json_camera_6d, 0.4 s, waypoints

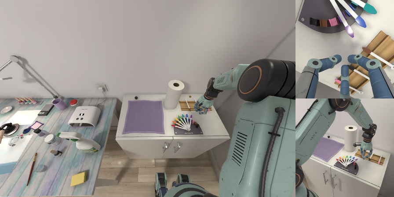R 392 93 744, 1 68 73, -8 -73 68, 17, tips 0 -17 147, 14 8 147, -14 9 146. Base. Camera 697, 0 -65 -76
{"arm": {"position": [0.392, 0.093, 0.744], "rotation": [-0.997, 0.063, -0.050, -0.080, -0.731, 0.678], "gripper": 0.017, "thumb": [0.000, -0.017, 0.147], "index": [0.014, 0.008, 0.147], "middle": [-0.014, 0.009, 0.146]}, "base": [0.000, 0.000, 0.000]}

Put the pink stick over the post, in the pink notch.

{"arm": {"position": [0.437, 0.063, 0.772], "rotation": [-0.756, -0.498, 0.424, 0.654, -0.568, 0.499], "gripper": 0.017, "thumb": [0.000, -0.017, 0.147], "index": [0.014, 0.008, 0.147], "middle": [-0.013, 0.009, 0.146]}, "base": [0.000, 0.000, 0.000]}
